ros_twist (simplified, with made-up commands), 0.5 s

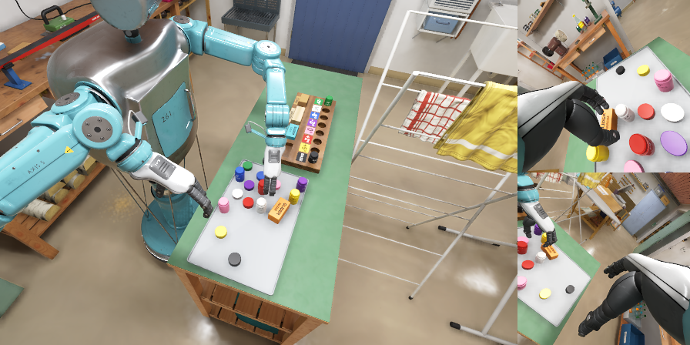R 369 -330 308, 0 0 -100, 100 0 0, 96, tips 15 -12 123, 21 106 124, 4 106 125. L 500 -78 112, 0 1 -100, -34 94 1, 45, tips 15 -17 124, 24 -77 125, 6 -77 125. Base. Camera 602 -576 797, -17 60 -78, 95 32 4

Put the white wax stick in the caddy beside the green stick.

right_twist: {linear: {x: 0.000, y: 0.000, z: 0.000}, angular: {x: 0.00, y: 0.00, z: 0.00}}
right_gripper: {position: 0.096}
right_thumb: {thumb_x: 0.000, thumb_y: 0.000, thumb_z: 0.000}
right_index: {index_x: 0.000, index_y: 0.000, index_z: 0.000}
right_middle: {middle_x: 0.000, middle_y: 0.000, middle_z: 0.000}
left_twist: {linear: {x: -0.013, y: -0.064, z: -0.042}, angular: {x: -0.01, y: 0.01, z: -0.26}}
left_gripper: {position: 0.045}
left_thumb: {thumb_x: 0.000, thumb_y: 0.000, thumb_z: 0.000}
left_index: {index_x: 0.000, index_y: 0.000, index_z: 0.000}
left_middle: {middle_x: 0.000, middle_y: 0.000, middle_z: 0.000}
cmd_vel: {linear: {x: 0.000, y: 0.000}, angular: {z: 0.000}}
